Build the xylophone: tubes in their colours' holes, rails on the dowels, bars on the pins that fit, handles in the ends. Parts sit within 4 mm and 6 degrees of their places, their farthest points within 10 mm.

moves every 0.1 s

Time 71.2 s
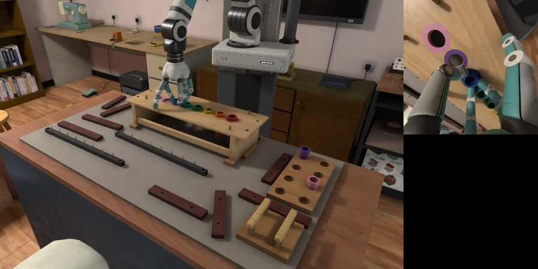C530 R477606507500600500582500442029t500478647i590471645m513518647r487519646l411471645e521465555

Rt500500499m500500499r500500499
Rt500500499m501500499r499501499
Rt500496499i502500499m503504499r497504499l498500499
R500497501t500498499i503499499m502502499r498502500l497499499
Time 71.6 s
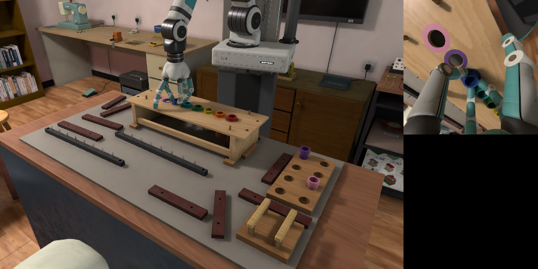C530 R477606507500600500582500442032t500477646i590471645m514519646r486520645l411471645e521465555

R500492501t500494500i509497495m504505500r497504501l491497496
R503485499t500492501i513496492m505506501r495506501l485495491
R509479496t500489501i513496492m506509501r493509501l486496491
R519478491t500488501i513496491m507509501r493510501l488496491
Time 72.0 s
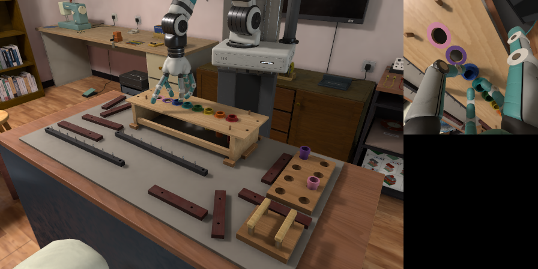C530 R478601506500600500582500442048t500468646i601467638m519526646r481526646l398467638e524463558

R532484483i510497492r495507500l490497492
R542492477m503504500l493498494
R546498474i504499496r499501500
R547500474l497499498
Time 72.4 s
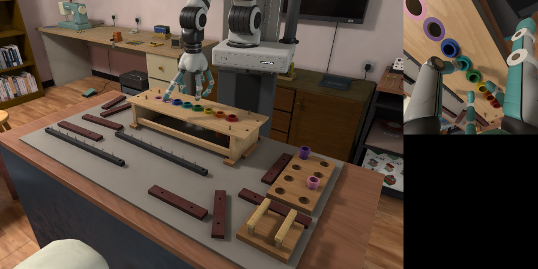C530 R495596497499600500582501442064t500460647i609465633m523532647r477532646l389464630e532461558

R547501475
R547501475
R547501474
R547502474
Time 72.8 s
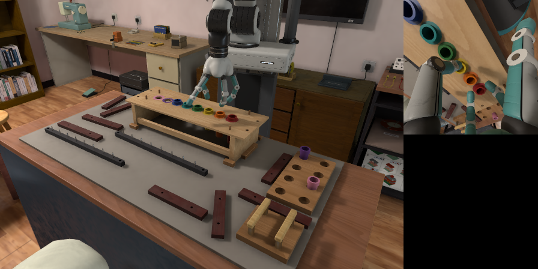C530 R516597486499600500582501442065t500460647i609465633m524532647r476532646l387463629e537462554

R547502474
R547502474
R546503474
R546504475
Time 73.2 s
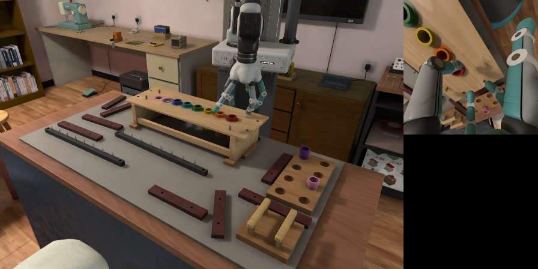C530 R537598474499600500582501442065t500460647i609465633m524532647r476532646l387463629e543464546

R546505475
R546508475
R545511475
R545513476
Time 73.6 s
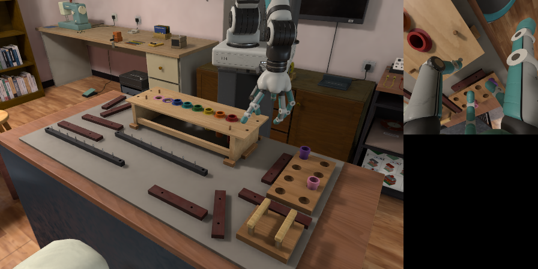C530 R558602462499600500582501442065t500460647i609465633m524532647r476532646l387463629e550469536

R544516476
R542517477
R539518479
R532515483
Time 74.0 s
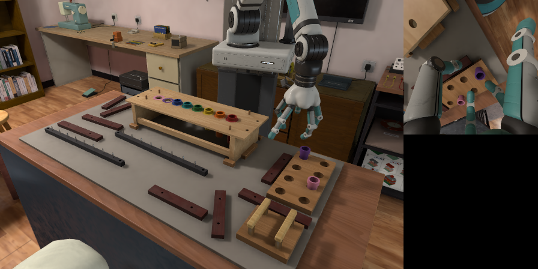C530 R577610452499600500582501442065t500460647i609465633m524532647r476532646l387463629e559478525

R522511489
R512505495
R504501499
hold
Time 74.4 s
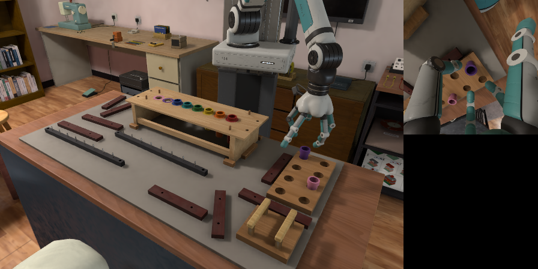C530 R583613449500600500582500442065t500460647i609465633m524532647r476532646l387463629e562482522

hold
hold
hold
R499504502t500503500m498497500r502498500
R499510502500499500500t500507500m496495500r504495500
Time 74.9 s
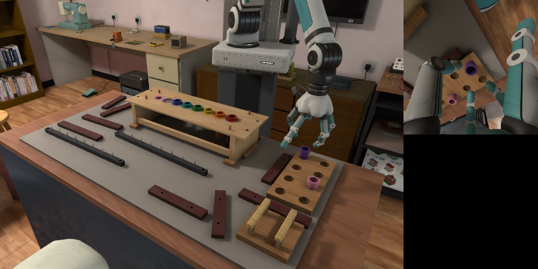C530 R583614449500600500582500442064t500460647i609465633m523532647r477532646l387463629e562482521

R499517501t500510500m494492500r506492500
R500522501t500511500m493491500r507491500
R500519502t500512500m493490500r507490500
R499512502t500512500m493490500r507490500
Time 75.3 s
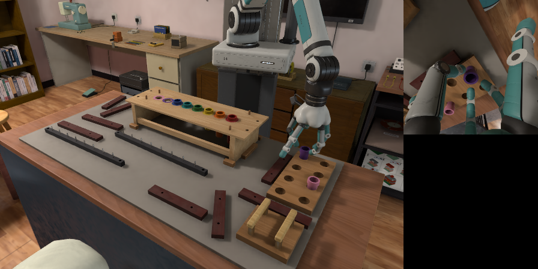C530 R583623449500600500582500443041t500472647i609465633m517523647r483523647l387463629e564487518

R499505501t500504499m498497499r502497499
R499502501t500513493i501499498m493490494r507490494l504501503
Rt500507497i503499497m496495497r503495497l501500501
Rt500516492i501499499m491488494r508488494l504501504
